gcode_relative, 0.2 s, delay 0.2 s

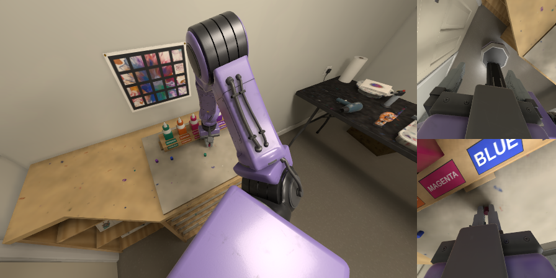R 385 -432 912, 0 0 -100, -62 -78 0, 12. L 360 201 1229, 0 0 -100, 0 -100 0, 94. Base. Head -52 48. Camera 98 -62 1479, 41 -52 -75, -79 -62 0

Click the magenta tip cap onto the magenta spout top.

T1 G91 G1 X20.1 Y-4.0 Z34.1 A0.0 B0.0 C2.6 S0.0
